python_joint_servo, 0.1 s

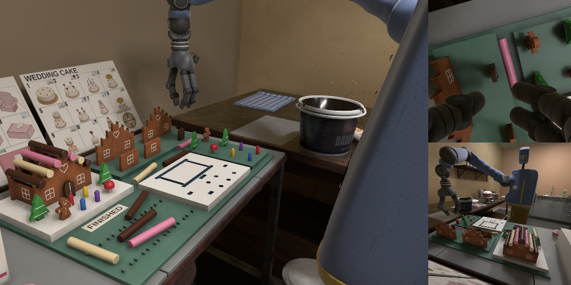R joints 119 31 -132 84 -68 29 -32, 878 -304 172, -4 0 -100, -99 15 4, 28, tips 0 -28 177, 15 23 178, -15 23 178. Torso joints 621. Camera 13 620 503, 57 -74 -36, -78 -62 4
arm.servo_j([2.081, 0.538, -2.299, 1.468, -1.194, 0.503, -0.563])
arm.gripper.move(0.028)
arm.move_thumb(0.000, -0.028, 0.177)
arm.move_index(0.015, 0.023, 0.178)
arm.move_middle(-0.015, 0.023, 0.178)
torso.move(0.621)

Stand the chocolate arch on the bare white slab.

arm.servo_j([2.036, 0.551, -2.276, 1.466, -1.189, 0.455, -0.721])
arm.gripper.move(0.021)
arm.move_thumb(0.000, -0.024, 0.177)
arm.move_index(0.015, 0.022, 0.178)
arm.move_middle(-0.015, 0.022, 0.178)
